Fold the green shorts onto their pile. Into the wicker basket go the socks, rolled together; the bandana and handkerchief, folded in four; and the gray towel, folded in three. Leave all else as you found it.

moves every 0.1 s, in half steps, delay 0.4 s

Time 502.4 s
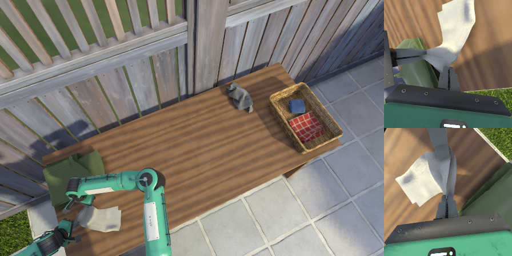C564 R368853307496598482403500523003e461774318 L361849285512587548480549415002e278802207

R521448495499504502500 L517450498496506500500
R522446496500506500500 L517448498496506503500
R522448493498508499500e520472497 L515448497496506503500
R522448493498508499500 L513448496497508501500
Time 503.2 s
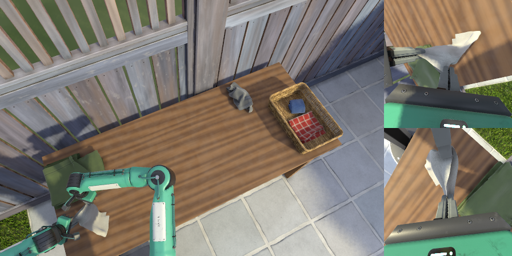C564 R377832306494598480404500529003e472762318 L368828285513590542474544414002e281789216

R518454491500512500500e521476495 L511452497497510501500
R515460488500514500500e519482494 L507460495497514501500
R510464485497518501500e514482494 L500464496499518502500
R507470481498522499500e512484495 L496470495499522502500
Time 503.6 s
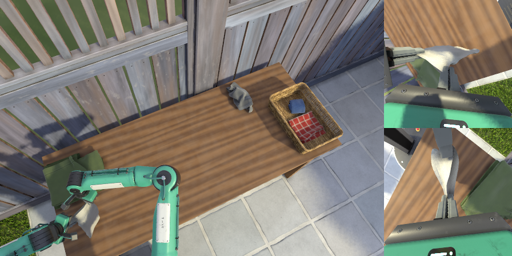C564 R381821305493598480406500534003e478756316 L371817285515591539469542415002e282781219

R507474479500526500500e512484495 L493474496499526502500
R505474478500526500500e512484495 L491476495499526502500
R507474479500526500500e510484494 L492474494500526500500
R507474479498526499500e511482492 L492476494498526499500
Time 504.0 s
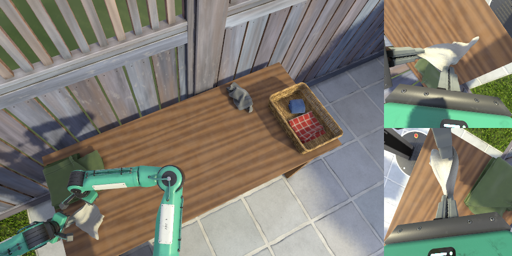C564 R383813303490598481411500546003e482752315 L371810284518592536458540419002e282777219

R506476480498526499500 L492476494497526501500
R506476480500526500500 L491476495499526502500
R506476480500526500500 L491474495500526500500
R507476479499526502500 L492476494500526500500
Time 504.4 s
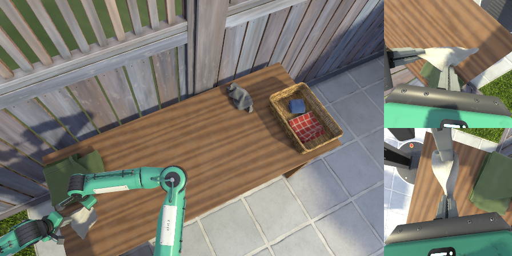C564 R384808298486598483422500563003e485748313 L369805283525592531443540428002e281777216

R505476478499526502500 L492476494499526502500
R507474479500524500500 L492476494499526502500
R506476480498524499500e506474489 L492476494499526502500
R505478482498522499500e506476489 L492478494499522502500
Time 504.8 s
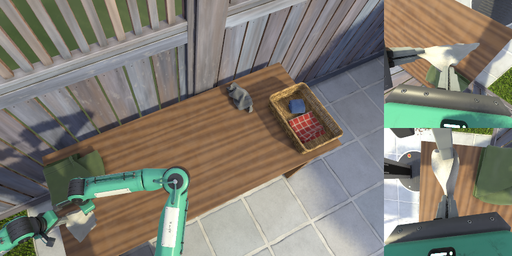C564 R385804295483597485436500577003e488744312 L367800282529592525430539440002e280776215

R503484486500518500500 L494482495500518500500
R503490490500512500500 L496488498500512500500
R503494495
L501498498
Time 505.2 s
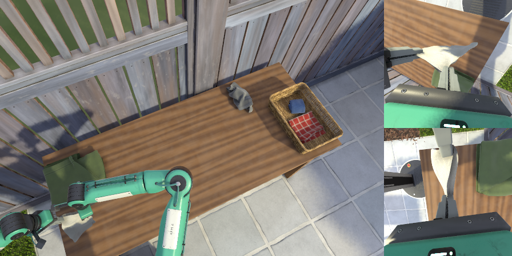C564 R386799291480597488450500587003e490739309 L365795282532593519420537454002e280775215

hold
hold
L499498497
hold
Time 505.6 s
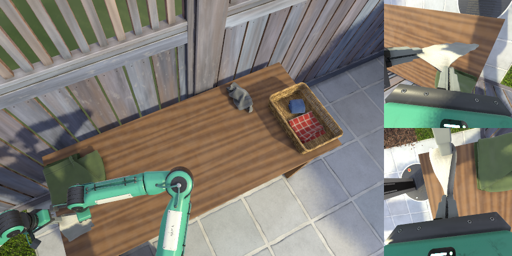C564 R386797290479597489455501589003e491737308 L365793282534593517417538458002e280775216

hold
hold
hold
hold
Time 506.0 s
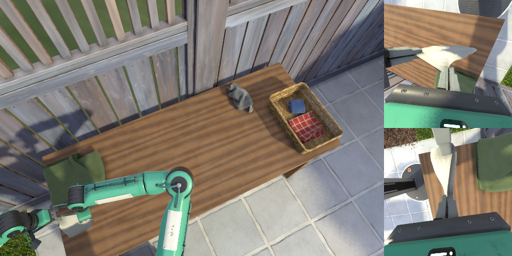C564 R387797290479597489455501589003e491738308 L365794281533593517417538458002e280775216

hold
hold
hold
hold
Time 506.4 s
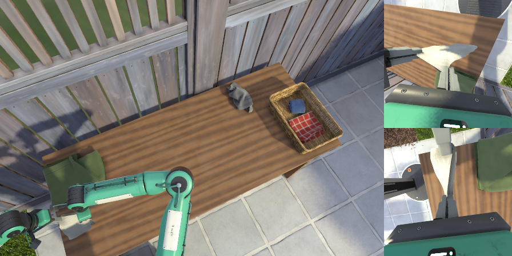C564 R387797290479597489455501589003e491738308 L365794281534593517417538458002e280775216

hold
hold
hold
hold
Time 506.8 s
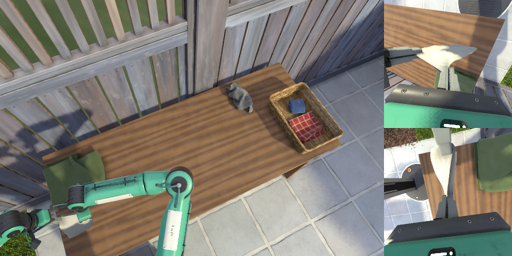C564 R387797290479597489455501589003e491738308 L365794281534593517417538458002e280775216

hold
hold
hold
hold
